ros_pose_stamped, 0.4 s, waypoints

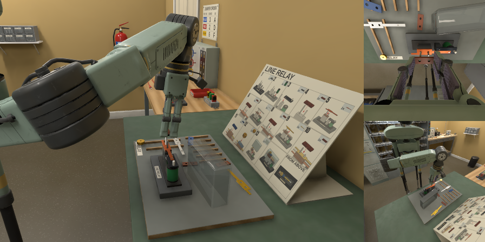R 626 133 996, -14 -5 -99, 28 -96 1, 43. Base. Camera 696 -510 1266, -5 93 -37, 100 5 1
pose: {position: {x: 0.6255, y: 0.1329, z: 0.9955}, orientation: {x: 0.987, y: 0.142, z: -0.072, w: 0.014}}
gripper: {position: 0.0428}
base: {forward: 0.0000, left: 0.0000, turn_left: 0.000}

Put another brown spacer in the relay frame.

pose: {position: {x: 0.6273, y: 0.1332, z: 0.9897}, orientation: {x: 0.986, y: 0.142, z: -0.082, w: 0.014}}
gripper: {position: 0.0333}
